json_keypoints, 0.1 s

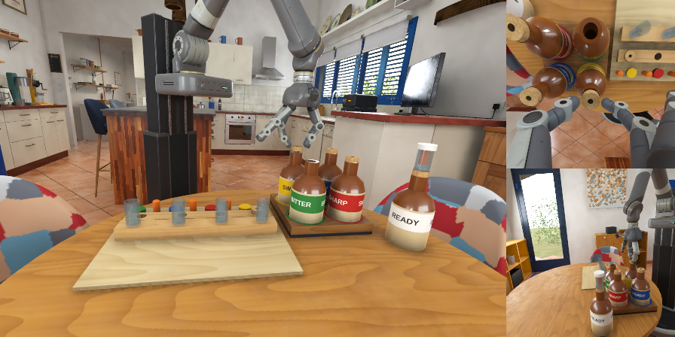R 586 -5 237, 1 1 -100, -71 -71 -1, 38, tips 0 -32 176, 30 125 157, 0 30 178, -30 119 162. Camera 936 -707 348, -58 77 -26, 79 61 5
{"arm": {"points": [584.8, -7.0, 357.3, 606.2, 15.1, 237.7, 565.0, -26.0, 236.9], "thumb": [0.0, -31.7, 175.7], "index": [30.3, 125.0, 156.5], "middle": [0.0, 29.8, 178.2], "ring": [-30.3, 118.8, 162.1]}}

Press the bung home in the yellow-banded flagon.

{"arm": {"points": [581.6, -8.3, 368.2, 602.1, 12.0, 249.1, 566.8, -23.3, 247.4], "thumb": [0.0, -26.7, 175.7], "index": [30.3, 124.9, 156.8], "middle": [0.0, 24.8, 178.2], "ring": [-30.3, 124.3, 156.7]}}
